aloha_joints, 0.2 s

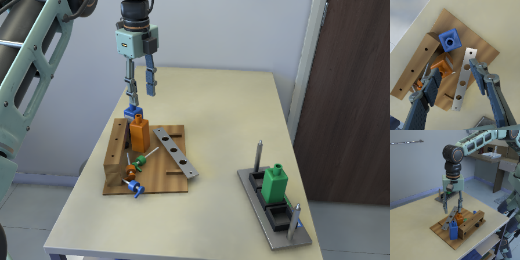R joints -35 56 5 53 -4 72 119, 555 399 172, 0 0 -100, 98 19 0, 57. Torso joints 382. Base. Camera 84 -286 623, 58 58 -57, 72 -70 2
[-0.613, 0.978, 0.084, 0.916, -0.076, 1.255, 2.069, 0.41, 0.382, 0.000, 0.000, 0.000]

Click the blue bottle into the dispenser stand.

[-0.665, 1.065, 0.093, 0.781, -0.089, 1.299, 2.042, 0.41, 0.382, 0.000, 0.000, 0.000]
